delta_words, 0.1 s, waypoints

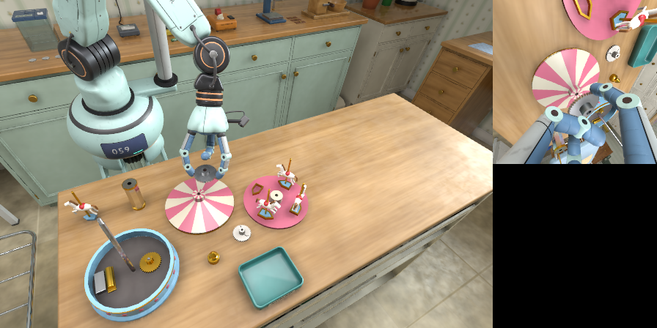R -80 456 429, -5 88 -47, -10 -48 -87, 50, tips 0 29 102, 31 16 150, -32 16 150. Base. Camera 548, 2 71 70, 100 -3 0

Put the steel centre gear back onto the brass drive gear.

R left 31 up 37 near 54 cw 3 close 15t500500500i494499499m506499499 B500500500
